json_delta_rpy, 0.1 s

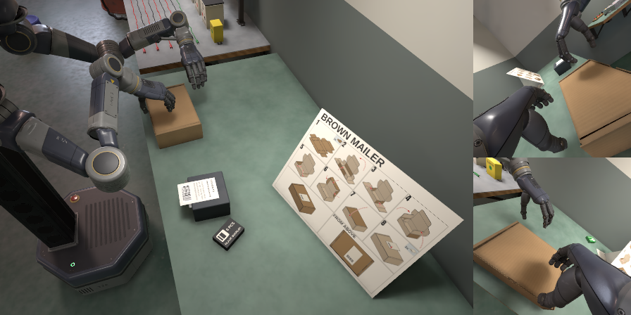R 462 -36 141, -1 10 -99, 99 14 0, 60, tips 15 4 125, 21 78 125, 4 81 126, -13 81 122, -27 78 110. L 612 106 108, 2 -35 -94, -6 94 -35, 78, tips 15 0 124, 21 -94 126, 4 -94 125, -13 -94 121, -27 -93 108. Base. Camera 483 -892 838, 19 61 -77, 95 -30 0

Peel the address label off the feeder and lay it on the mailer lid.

{"right": {"position": {"x": -0.3, "y": 0.0, "z": 0.2}, "grip": 0.42, "thumb": {"thumb_x": 0.0, "thumb_y": 3.2, "thumb_z": 0.5}, "index": {"index_x": 0.0, "index_y": -3.3, "index_z": -0.1}, "middle": {"middle_x": 0.0, "middle_y": -3.4, "middle_z": -0.1}, "ring": {"ring_x": 0.0, "ring_y": -3.5, "ring_z": 0.0}, "little": {"little_x": -0.6, "little_y": -7.6, "little_z": 0.1}}}
